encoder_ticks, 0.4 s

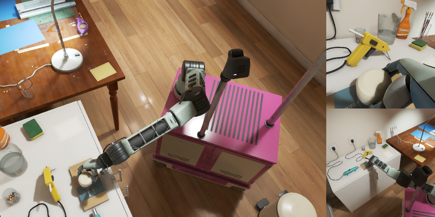R joints 75 -55 121 71 21 34 81, 561 751 54, 5 53 -84, 100 -10 0, 55, tips 13 6 105, 20 74 106, 5 72 105, -9 36 47, -18 35 43. Camera 210 1075 1296, 9 -54 -84, -95 -29 8
2906,1419,3425,2856,2287,2435,2965,55,13,6,105,20,74,106,5,72,105,-9,36,47,-18,35,43

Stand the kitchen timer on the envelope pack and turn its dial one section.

2901,1416,3426,2871,2291,2421,2964,40,14,18,104,20,68,106,5,66,105,-9,36,47,-18,35,43
